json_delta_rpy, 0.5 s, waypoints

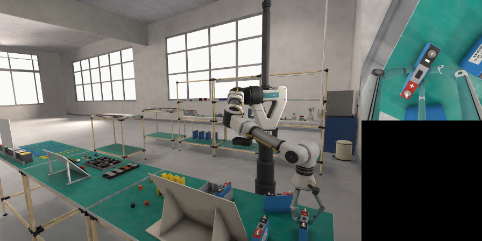R 633 -60 83, 0 0 -100, -49 -87 0, 31, tips 0 -26 199, 17 11 198, -17 11 198. Base. Camera 1419 -467 622, -99 -10 -14, -9 99 -4

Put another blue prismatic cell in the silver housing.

{"arm": {"position": {"x": -0.6, "y": -0.1, "z": 3.3}, "grip": 0.02, "thumb": {"thumb_x": 0.0, "thumb_y": 33.9, "thumb_z": -12.4}, "index": {"index_x": -27.3, "index_y": -22.7, "index_z": -12.9}, "middle": {"middle_x": 26.0, "middle_y": -22.7, "middle_z": -12.2}}}
